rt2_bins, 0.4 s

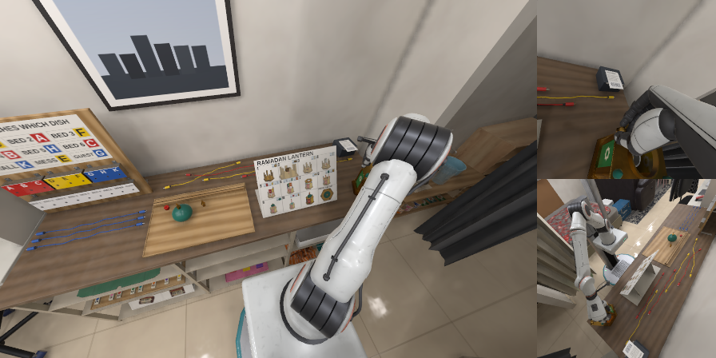R 558 -544 949, 1 0 -100, 76 -65 1, 8, tips 28 50 177, 28 85 178, 6 74 176, -14 59 88, -31 59 79. Base. Head -15 48. Camera 17 133 1597, 65 -17 -74, -26 -97 0

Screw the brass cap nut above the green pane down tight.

0 128 128 128 128 128 128 225 124 123 128 134 128 128 127 134 129 128 128 128 128 128 128 128 128 128 128 128
